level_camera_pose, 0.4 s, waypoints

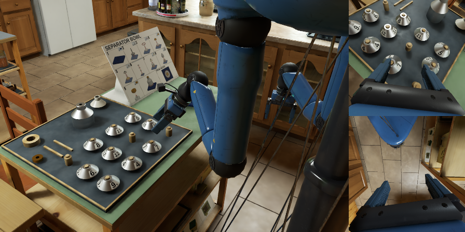R 486 701 1134, 0 100 -2, -93 1 37, 94. L -54 603 924, -64 77 0, 1 1 100, 82. Base. Camera 1579, 1 53 85, 100 -2 0
R621675534500600498407501537094 L486651481436577500501501600082 B500500500

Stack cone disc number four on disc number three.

L467655445436575481472500596082
